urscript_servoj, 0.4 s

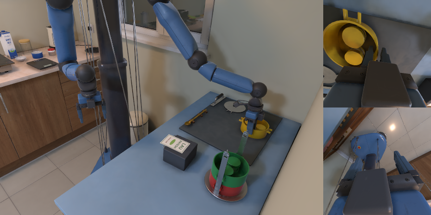R joints -14 -25 134 0 -109 14, 270 -170 139, 0 0 -100, 0 -100 0, 94. L joints 39 34 48 1 -76 -12, 521 570 54, 9 5 -99, 46 -89 0, 24. Torso joints 793. Base. Camera 1140 -186 716, -78 32 -53, 37 93 3
servoj([-0.2364, -0.4281, 2.3377, 0.0003, -1.9085, 0.2364]) # right
rq_move(0) # right
servoj([0.6835, 0.5956, 0.8317, 0.0181, -1.3267, -0.2061]) # left
rq_move(190) # left
set_torso([0.793])
set_base([0.000, 0.000, 0.0000])

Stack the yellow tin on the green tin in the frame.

servoj([0.6842, 0.6075, 0.7762, 0.0184, -1.2823, -0.2079]) # left
